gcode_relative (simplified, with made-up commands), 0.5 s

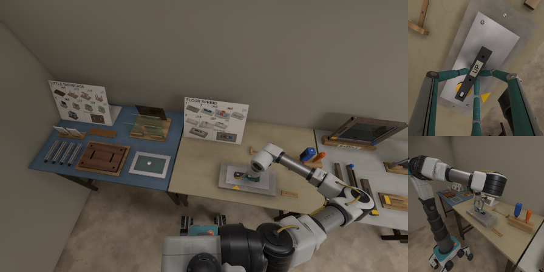R 377 -280 77, 4 0 -100, -98 20 -4, 24, tips 0 -27 200, 13 8 198, -11 8 199. Base. Camera 48 -11 1159, 50 0 -87, -1 -100 -1

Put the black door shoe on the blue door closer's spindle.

G91 G1 X0.0 Y0.0 Z0.0 A0.0 B0.0 C0.0 S45.4
M100 (thumb) 0.0 -8.9 0.7
M100 (index) 10.5 7.5 1.1
M100 (middle) -14.0 8.4 0.3
